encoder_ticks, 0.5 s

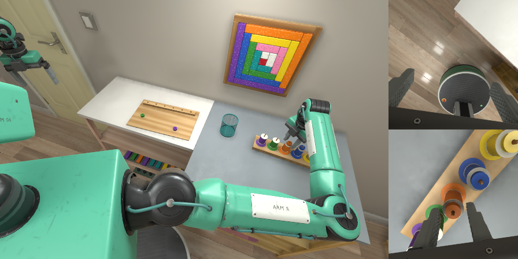R joints 124 111 -115 86 -102 96 -127, 307 -795 97, 1 0 -100, -97 -25 -1, 38. L joints 110 40 -97 87 -75 97 -133, 637 237 296, 0 0 -100, 0 -100 0, 110. Torso joints 635. Base. Camera -77 -271 753, 62 -13 -77, -17 -98 2
3458,3307,745,3025,887,3141,601,38,3304,2506,946,3038,1197,3154,533,110,635,0,0,2048

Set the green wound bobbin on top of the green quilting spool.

3465,3273,760,3160,923,3192,762,41,3303,2506,946,3039,1196,3153,533,110,636,0,0,2048
